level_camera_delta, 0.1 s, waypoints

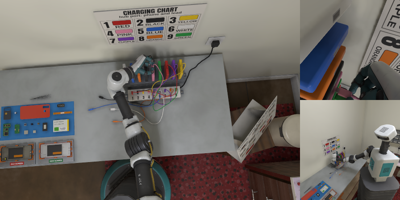R 16 1080 349, 90 43 -7, 8 -1 100, 0, tips 18 37 105, 18 58 107, 6 45 63, -10 43 56, -22 42 51. Base. Camera 2091, -1 99 17, 100 1 0

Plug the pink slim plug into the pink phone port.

R500501500500498500500t502514491i503487492m500500500r500500500l500500500 B500500500
